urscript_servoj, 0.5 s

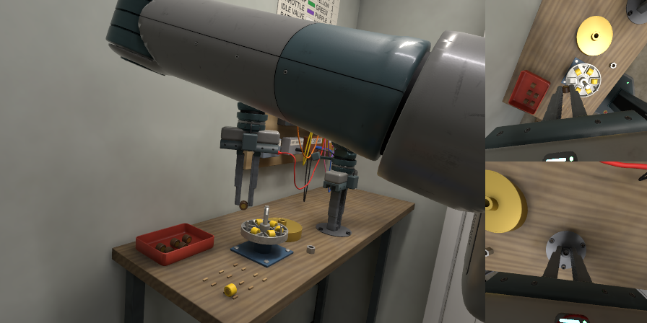R joints 100 69 -111 125 -94 78 -122, 466 -374 16, 0 0 -100, -3 -100 0, 24. L joints 105 9 -101 94 104 -81 28, 568 -52 125, 0 0 -100, -81 -59 0, 18. Torso joints 573. Base. Camera 125 545 349, 60 -78 -18, -78 -62 9
servoj([1.7449, 1.2016, -1.9432, 2.1902, -1.6488, 1.3614, -2.1272]) # right
rq_move(208) # right
servoj([1.8279, 0.1601, -1.7603, 1.6324, 1.8175, -1.4099, 0.4889]) # left
rq_move(219) # left
set_torso([0.573])
set_base([0.000, 0.000, 0.0000])

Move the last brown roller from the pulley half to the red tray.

servoj([1.7462, 1.2031, -1.9425, 2.1901, -1.6468, 1.3620, -2.1292]) # right
rq_move(255) # right
servoj([1.8064, 0.2553, -1.8925, 1.5228, 1.8177, -1.3226, 1.1333]) # left
rq_move(229) # left
set_torso([0.572])
set_base([0.000, 0.000, 0.0001])
